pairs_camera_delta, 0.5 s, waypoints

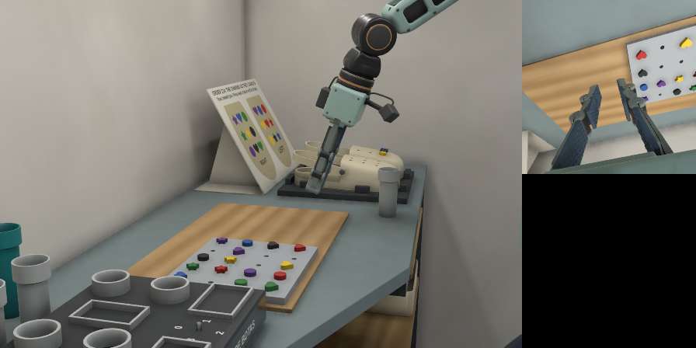R 107 9 1196, -32 90 30, -29 21 -93, 30. Base. Camera 401, 0 -98 -21

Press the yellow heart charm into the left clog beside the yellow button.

position x=-63 y=+77 z=-131 rotation rx=-0.6 ry=+0.2 rz=-0.7
